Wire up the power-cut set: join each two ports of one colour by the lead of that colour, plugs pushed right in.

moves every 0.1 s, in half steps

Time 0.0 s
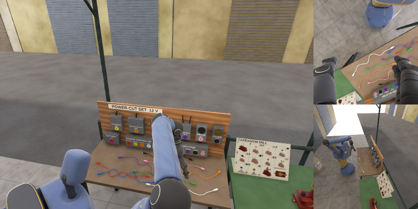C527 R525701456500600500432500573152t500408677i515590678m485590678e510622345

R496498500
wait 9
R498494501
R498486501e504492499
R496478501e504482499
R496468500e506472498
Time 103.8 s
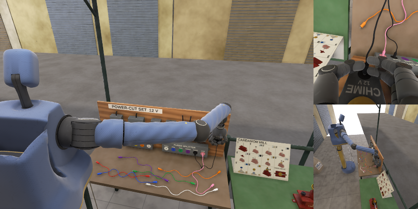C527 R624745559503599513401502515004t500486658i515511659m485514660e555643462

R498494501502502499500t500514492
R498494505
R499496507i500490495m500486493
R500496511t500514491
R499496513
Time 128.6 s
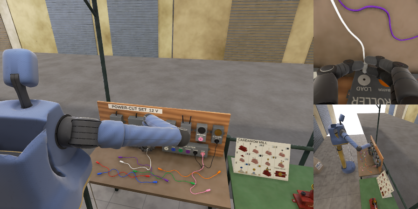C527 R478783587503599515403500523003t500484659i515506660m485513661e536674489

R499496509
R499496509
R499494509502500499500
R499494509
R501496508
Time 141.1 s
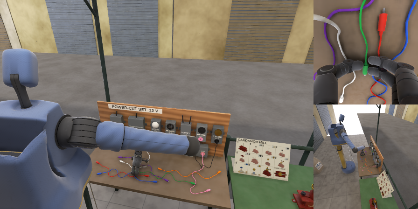C527 R459795535487599503478500402009t500483659i515514660m485515660e546672466

Rt500501499i500495500m500499500
Rt500499500m500501500
Rt500498500i500495500
Ri500495500
Ri500495500
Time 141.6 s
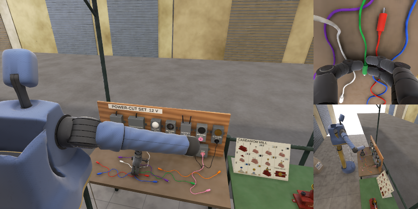C527 R459795535487599503478500402007t500482659i515508660m485515660e546672466

Ri500495500
Rt500503499i500499499m500499499
Rt500505498i500498498m500497498
hold
Rm500496499
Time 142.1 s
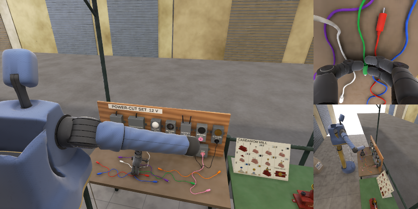C527 R459795535487599503478500402004t500484658i515506660m485514660e546672466

Rt500504499
hold
Rt500504498
Ri500497498m500496498
hold
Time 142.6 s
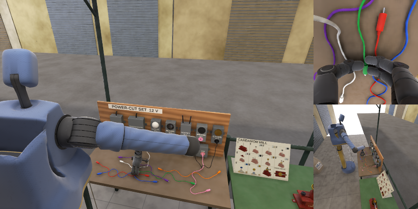C527 R459795535487599503478500402004t500485658i515507660m485514660e546672466

hold
hold
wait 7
R499468498500504500500
R503436497500510500500
R512406493500526500500t500504498i500496498m500495498
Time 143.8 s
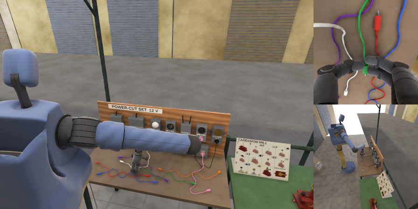C527 R460786535487599504472500404003t500485658i515507660m485514660e548669465

R525392486500542500500t500505498
R548390485500548500500t500506497i500495497m500494497
R571404483500548500500t500507497i500494497m500493497
R593430485498542501500t500507496m500492496
R610452489498536501500t500508496i500493497
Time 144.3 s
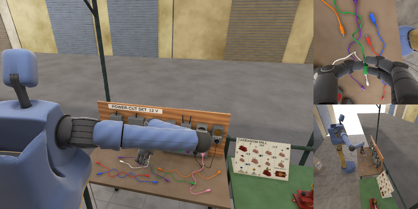C527 R478762531489599509436500423003t500485658i515506660m485514661e556651449

R617472492498532501500
R623482496500530500500t500507496
R621494501499532498500t500506497i500495497m500493497
R620502508499536498500
R616512521502542499500
